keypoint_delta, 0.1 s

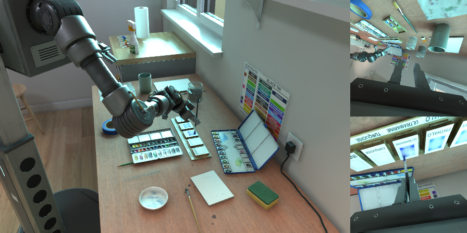R 99 690 1061, 64 74 21, -28 -3 96, 6. L -357 563 1504, 79 47 -40, 41 9 91, 26. Base. Camera 786, 0 53 85, 100 0 0

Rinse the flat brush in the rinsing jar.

R496502519498500505502501492 L501501501499500500499500500 B500500500
